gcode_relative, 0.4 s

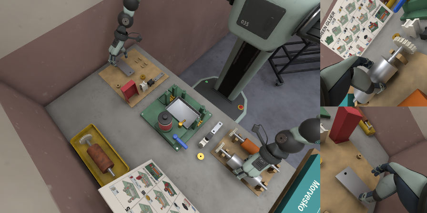R 558 -415 76, 1 -1 -100, 100 0 1, 63, tips 13 1 104, 20 77 105, 5 78 105, -9 34 55. L 538 325 46, 1 0 -100, -100 1 -1, 47, tips 13 -11 104, 20 -71 105, 5 -70 105, -8 -34 53. Base. Camera 779 166 715, -26 -34 -90, -72 69 -5

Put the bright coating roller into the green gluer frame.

T1 G91 G1 X0.5 Y0.3 Z-0.2 A0.0 B0.0 C0.0 S63.4
T2 G91 G1 X-0.5 Y0.4 Z17.3 A0.0 B0.0 C0.0 S32.2
T2 M100 (thumb) 0.0 -2.0 -1.1
T2 M100 (index) -0.2 2.8 -1.3
T2 M100 (middle) 0.5 3.1 -1.2
T2 M100 (ring) 0.0 -0.1 -2.7
